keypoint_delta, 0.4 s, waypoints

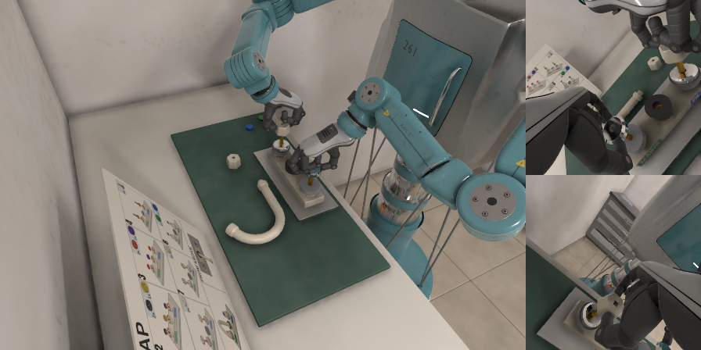R 68 557 733, 0 100 0, 92 0 38, 18, tips 18 23 107, 17 68 108, 7 45 63. L 131 576 597, 0 100 0, 97 0 26, 22, tips 17 -21 107, 17 -72 107, 6 -45 63. Base. Camera 1480, 2 70 71, 100 -3 0

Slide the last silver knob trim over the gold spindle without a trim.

R500500500514500506486500494t500505498i501494498m500500500 L500527499486501497515501505t500494499i501505499m500500500 B500500500
